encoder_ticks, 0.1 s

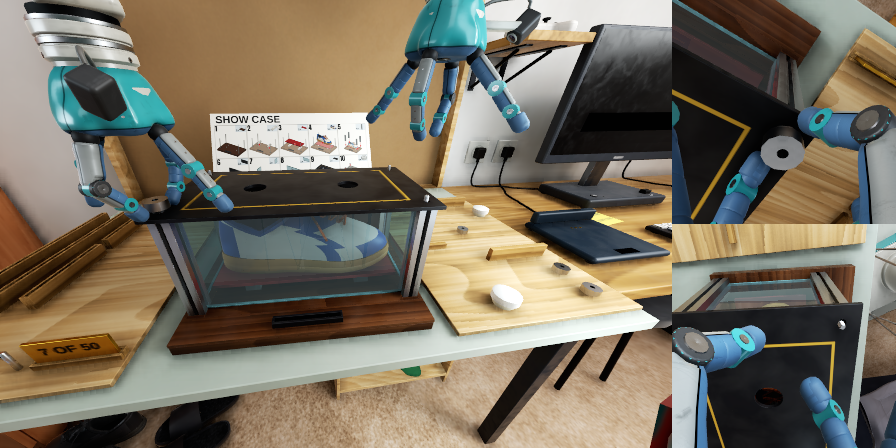R joints 73 85 -58 126 102 -91 -48, 364 -325 263, 1 0 -100, -27 96 0, 34, tips 0 -24 123, 96 0 109, 0 24 123, -93 0 112. L joints 101 24 -89 80 -77 77 -146, 462 1 193, 0 0 -100, -77 64 0, 28, tips 0 20 122, 84 0 118, 0 -21 122, -78 0 120. Torso joints 436. Base. Head -32 29. Camera 154 -48 296, 74 -47 -48, -53 -85 0
2881,3020,1389,3479,3212,1009,1504,34,0,-24,123,96,0,109,0,24,123,-93,0,112,3193,2318,1036,2958,1176,2923,391,28,0,20,122,84,0,118,0,-21,122,-78,0,120,436,0,0,2048,1684,2374

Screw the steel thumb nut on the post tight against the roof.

2880,3020,1389,3479,3211,1009,1504,34,0,-24,123,96,0,108,0,24,124,-96,0,108,3198,2318,1034,2955,1182,2923,456,30,0,22,123,94,0,110,0,-21,122,-93,0,111,436,0,0,2048,1685,2374
